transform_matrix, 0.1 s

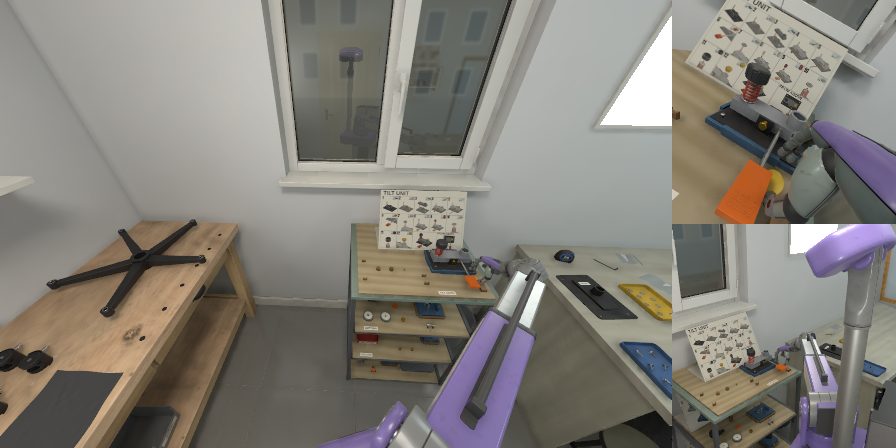R 534 -578 61, 18 16 -97, 95 -27 14, 49, tips 15 16 122, 24 79 123, 6 79 122, -9 31 79, -18 32 70. Base. Camera 41 149 798, 79 -18 -59, -23 -97 0
matrix: 0.239 0.953 0.184 0.534 0.950 -0.269 0.161 -0.578 0.203 0.136 -0.970 0.061; gripper: 0.049; thumb: 0.015 0.016 0.122; index: 0.024 0.079 0.123; middle: 0.006 0.079 0.122; ring: -0.009 0.031 0.079; little: -0.018 0.032 0.070
base: 0.000 0.000 0.000

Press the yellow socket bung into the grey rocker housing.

matrix: 0.241 0.953 0.184 0.534 0.949 -0.271 0.160 -0.578 0.203 0.136 -0.970 0.058; thumb: 0.015 0.015 0.122; index: 0.024 0.080 0.123; ring: -0.009 0.031 0.078; little: -0.017 0.032 0.071
